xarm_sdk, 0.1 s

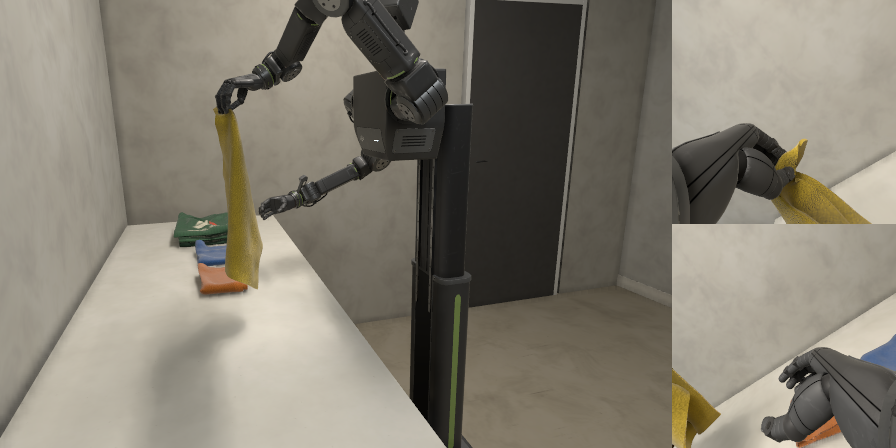R 370 -296 1041, 42 88 -24, 90 -43 0, 44, tips 13 11 104, 18 68 106, 3 68 105, -10 68 102, -23 70 92. L 512 -18 1370, 42 7 -91, -89 -16 -42, 0, tips 15 -40 101, 17 -53 106, 4 -50 105, -11 -45 103, -23 -46 91. Base. Camera 592 1246 1372, -27 -93 -24, -96 28 -2
right.set_servo_cartesian([370.2, -296.3, 1040.7, -179.5, -76.2, 64.1])
right.set_gripper_position(468)
right.move_thumb(12.7, 11.2, 104.2)
right.move_index(17.8, 68.0, 105.5)
right.move_middle(3.2, 68.3, 105.2)
right.move_ring(-10.2, 68.2, 102.4)
right.move_little(-23.4, 70.2, 91.8)
left.set_servo_cartesian([511.7, -17.7, 1369.8, -155.1, -0.2, -80.0])
left.set_gripper_position(0)
left.move_thumb(14.8, -39.8, 100.8)
left.move_index(17.1, -53.0, 106.0)
left.move_middle(3.5, -49.7, 104.8)
left.move_ring(-10.8, -44.9, 102.5)
left.move_little(-23.4, -46.0, 91.3)
base.move(0.0, 0.0, 0.0)

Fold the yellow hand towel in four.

right.set_servo_cartesian([370.0, -296.8, 1040.7, -179.5, -76.2, 64.1])
right.set_gripper_position(462)
right.move_thumb(12.6, 11.3, 104.2)
right.move_index(17.8, 68.6, 105.5)
right.move_middle(3.2, 68.1, 105.2)
right.move_ring(-10.3, 68.1, 102.4)
left.set_servo_cartesian([513.5, -16.0, 1381.2, -155.0, -0.1, -80.0])
left.move_thumb(18.8, -67.6, 81.8)
left.move_index(16.5, -27.9, 94.7)
left.move_middle(4.0, -39.0, 99.8)
left.move_ring(-10.7, -44.0, 102.2)
left.move_little(-23.3, -45.9, 91.3)
base.move(0.0, -0.1, 0.0)
